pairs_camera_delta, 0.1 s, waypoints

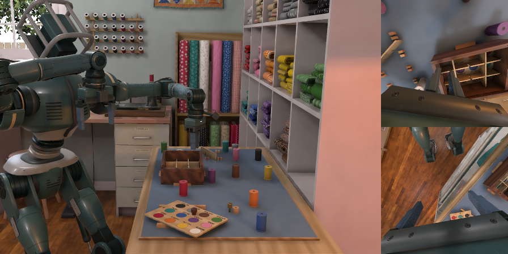R -313 -13 1373, -1 98 22, 66 -16 74, 110. L 18 79 1710, -2 98 21, -43 18 -88, 20. Base. Camera 560, 1 -98 -22

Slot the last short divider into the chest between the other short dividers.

R: position x=+0 y=-1 z=+0 | L: position x=+24 y=-11 z=+64 rotation rx=+0.2 ry=+13.9 rz=+3.0 | base forward=+0 left=+0 turn_left=+0.0
